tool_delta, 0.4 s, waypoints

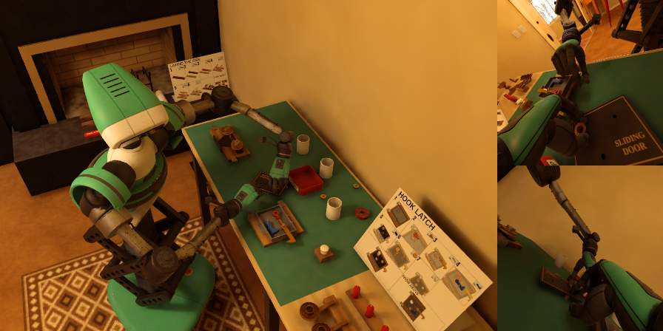R -8 1334 1284, 48 69 55, 45 -73 52, 20, tips 15 22 124, 15 71 125, 6 43 74, -10 40 66, -21 40 59. L 76 1360 1349, -1 100 0, 33 0 94, 17, tips 15 -29 124, 23 -58 125, 6 -64 125, -11 -43 56, -22 -42 51. Base. Camera 1389, -2 68 74, 100 3 0

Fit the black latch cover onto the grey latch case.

R500500500500500500501t500500500i500500500m500500499r500500500l499500499 L496520500500500447485t505472489i498511495m500516493r500500500l500500500 B500500500
